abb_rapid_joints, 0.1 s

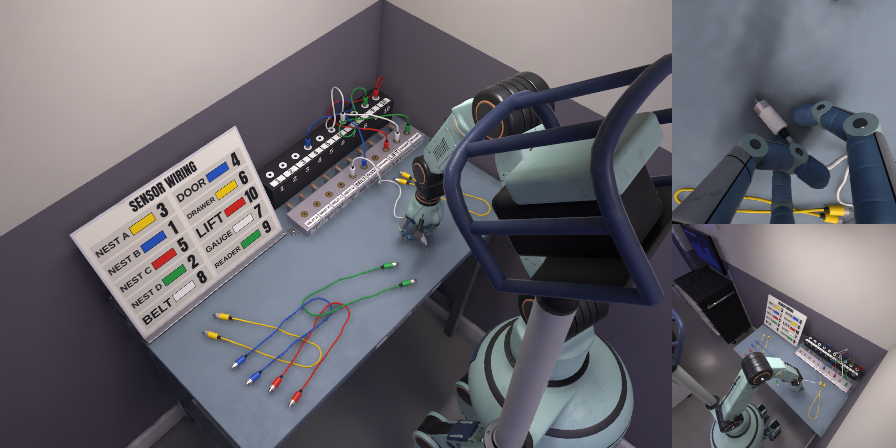R joints 16 27 125 6 21 -19, 366 -109 17, 1 0 -100, 100 -4 1, 30, tips 0 28 103, 19 7 143, -19 7 143. Torso joints 287. Base. Camera -89 673 1240, 41 -43 -80, -72 -70 0
MoveAbsJ [15.8,26.5,124.9,5.7,21.4,-18.5], vmax, fine, tool0;
g_MoveTo 30.1;
Set_thumb [0.0,28.5,102.6];
Set_index [18.8,7.3,143.1];
Set_middle [-19.2,7.4,143.1];
Set_torso [286.8];
Set_base [0.0,0.0,0.0];

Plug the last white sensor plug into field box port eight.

g_MoveTo 28.8;
Set_thumb [0.0,28.5,100.6];
Set_index [16.8,9.3,146.1];
Set_middle [-17.2,8.8,145.4];
